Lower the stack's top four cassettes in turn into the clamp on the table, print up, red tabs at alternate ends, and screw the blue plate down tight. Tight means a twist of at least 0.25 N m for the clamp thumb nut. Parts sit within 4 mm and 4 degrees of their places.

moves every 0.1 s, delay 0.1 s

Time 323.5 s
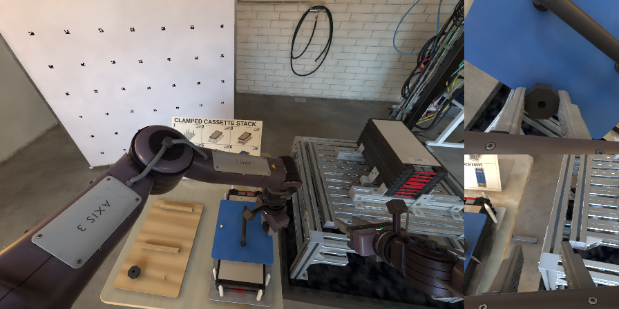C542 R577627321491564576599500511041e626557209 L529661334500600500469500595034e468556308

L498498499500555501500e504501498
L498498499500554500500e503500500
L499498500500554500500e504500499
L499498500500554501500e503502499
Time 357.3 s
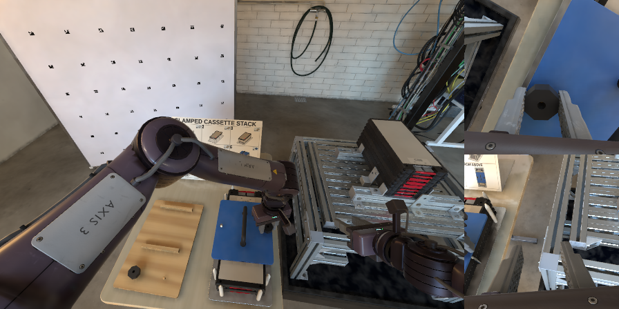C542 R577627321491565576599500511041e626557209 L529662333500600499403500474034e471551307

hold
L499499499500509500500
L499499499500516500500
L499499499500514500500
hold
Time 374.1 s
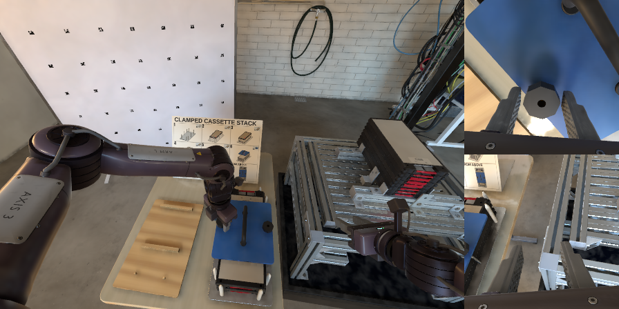C542 R577626321491565576599500511041e626557208 L489660338500600500573500432045e429558312

L500500499501445500500
L500500499500445500500e500511498
L499499499500445500500
L499499499501445500500e499508498
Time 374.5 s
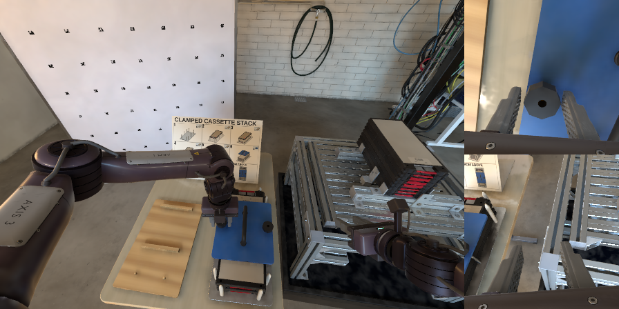C542 R577626321491564576599500511041e626557208 L489661338500600500599500510045e427564311

L499500499500445500500e502504500
L500499500500446500500e501499500
L499499499501445500500e500500500
L499499499501445500500e501501500
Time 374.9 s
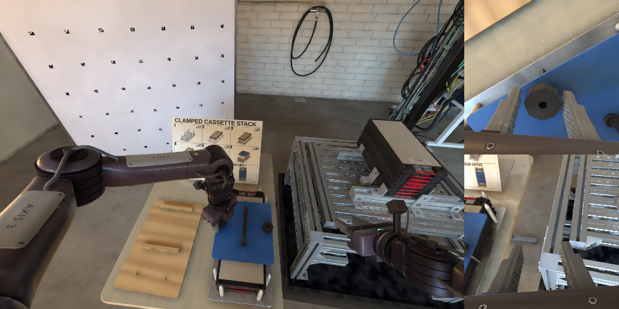C542 R577627321491565576599500511041e626557208 L489661338500600500559500581045e426567311

L499500499500445500500e501499500
L499500499500445500500e503498501
L499499499500445500500e501500500
L500499499500445500500e501500500
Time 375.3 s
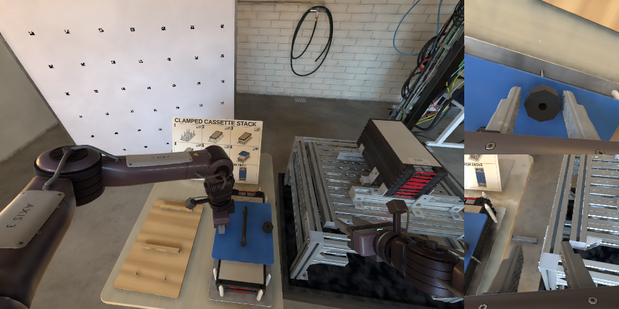C542 R577627321491565576599500511041e626557208 L489661338500600500468500595045e426566311

L499500499500445500500e501501500
L499499499500445500500e501500500
L499499499500458500460e501498500
L499499500501480500460
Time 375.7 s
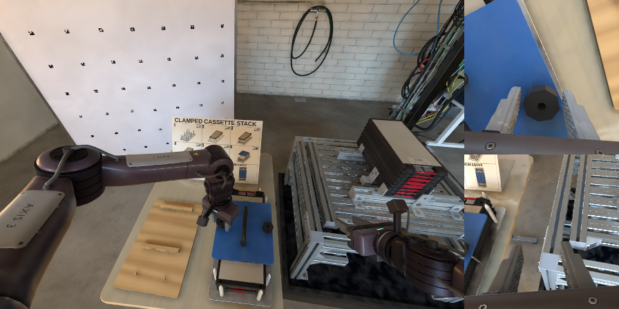C542 R577627321491564576599500511041e626557208 L489661338500600500413500549045e426566311

L499499500501495500460
hold
L499500498500501500462
hold
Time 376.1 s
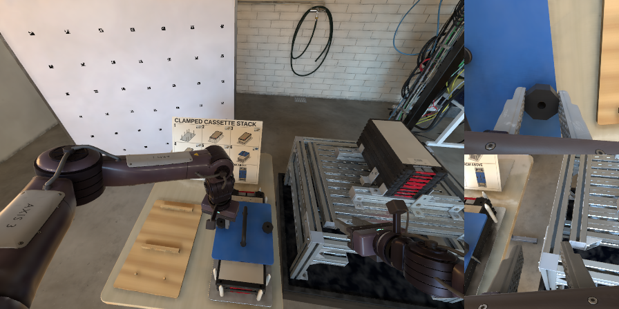C542 R577627321491565576599500511041e626557208 L490661338500600500405500532034e426566311

L499500499499513500500
L499500499499535500500
L499500499500550500500e505486503
L499500499500554500500
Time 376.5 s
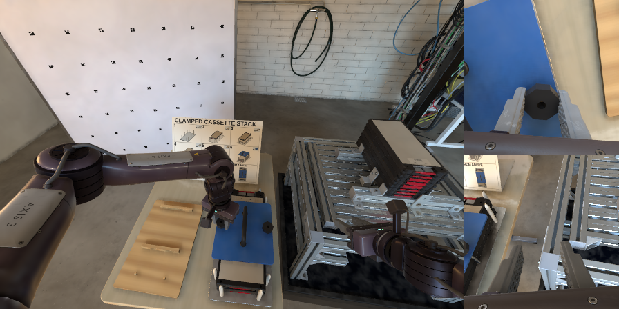C542 R577627321491565576599500511041e626557209 L490661338500600500417500555034e427565311

L499500499500555500500
L499500498500555500500
L499500498499555500500e508485502
L499500498499555500500
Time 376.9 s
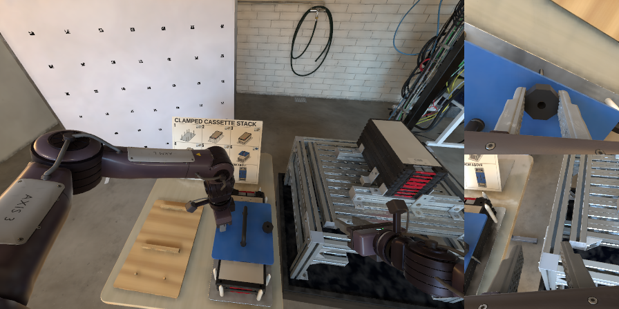C542 R577627321491565576599500511041e626557208 L490661338500600501485499599034e428559312

L499500498499555500500
L499500498499555500500
L499500498500555501500e513484501
Re501499503 L499500498500555501500
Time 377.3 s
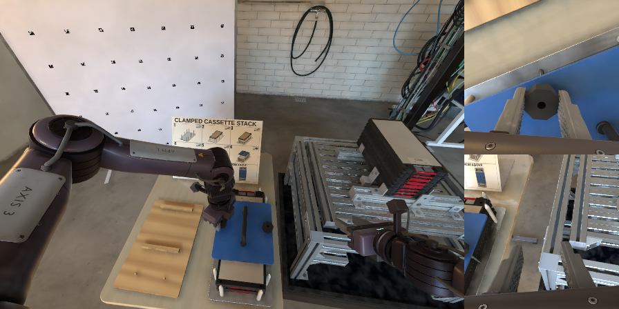C542 R577627321491565576599500511041e626558208 L490661338500600500572499570034e433550313

L499500498499555501500
L498500498500556501500e506494500
Re501501503 L498500498500556501500e502503501
L498500498500555501500e502503501
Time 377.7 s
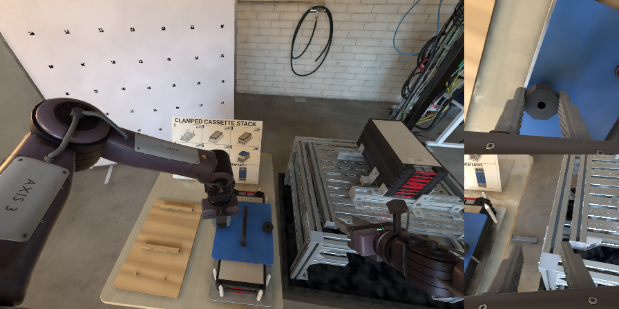C542 R577626321491565576599500511041e626557208 L490660338501600500600499492034e434546312

L498500498500554501500e504501501
L498500498500555501500e504501500
L498500498500555501500e502500500
L498500498500555501500e502499500
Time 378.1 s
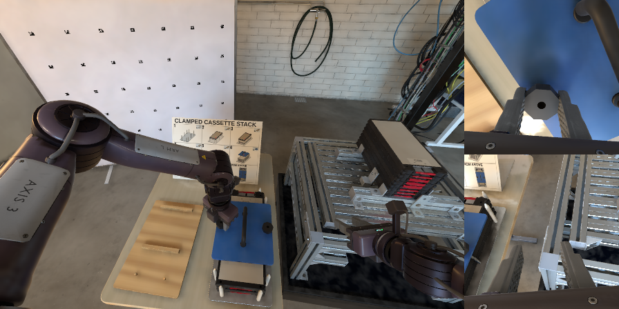C542 R577627321491565576599500511041e626557208 L490661338501600500560500420034e435545312

L498500498500555501500e503502501
L498500498500555501500e503503501
L497500498500555500500e502499500
L497500498500555500500e503500500
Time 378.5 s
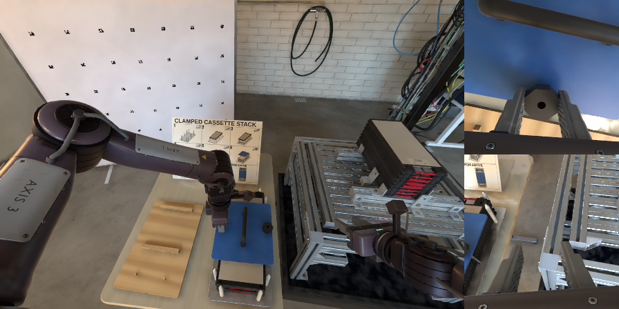C542 R577627321491564576599500511041e626557208 L490662338500600500491500400034e435547313

L498500499501555501500
L498500499500555500500
L498500499500542500500
L498500499501520500500
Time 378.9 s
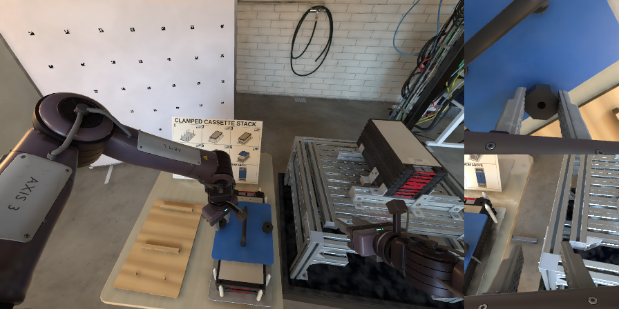C542 R577627321491564576599500511041e626557208 L490661338500600499415500448034e439542312

hold
hold
hold
L499499499500500500500
hold
